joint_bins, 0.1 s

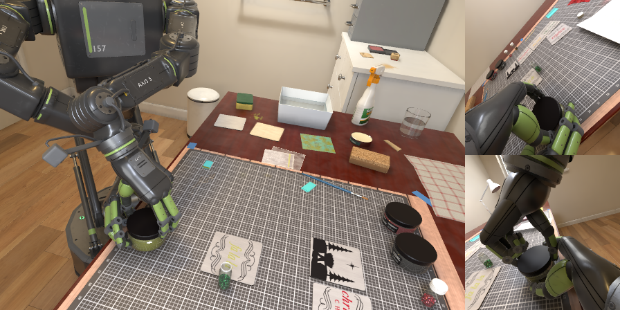R joints 83 15 -123 94 14 -89 -172, 596 -80 21, 78 28 -56, 42 -90 13, 74, tips 15 12 125, 26 112 121, 6 90 126, -9 41 57, -21 40 52. L joints 82 -19 -90 34 47 -86 90, 607 -81 51, -4 1 -100, -83 -56 3, 67, tips 15 -6 124, 24 -89 125, 6 -89 125, -10 -42 56, -22 -42 51. Torso joints 324. Camera 1027 -185 479, -70 47 -54, 50 86 10

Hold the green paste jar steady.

128 128 128 128 128 128 128 156 128 128 128 128 128 128 128 128 128 128 128 128 128 128 128 128 129 128 130 128 128 127 140 128 128 128 128 128 128 128 128 128 128 128 128 128 128 128 128
